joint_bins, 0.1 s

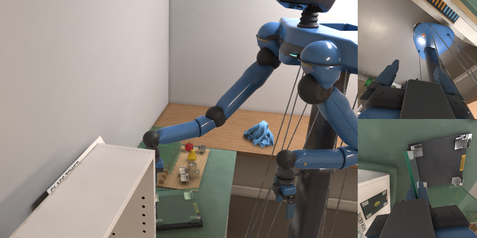R joints -19 42 46 2 -87 108, 635 -18 163, 0 3 -100, -100 -2 0, 9. L joints 1 -50 143 0 -100 -1, 119 216 177, -12 0 -99, 0 -100 0, 94. Torso joints 845. Base. Camera 709 1297 1060, -13 -91 -40, -99 13 2

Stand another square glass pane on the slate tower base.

128 130 123 128 131 128 1 128 128 128 128 128 128 255 128 128 128 128
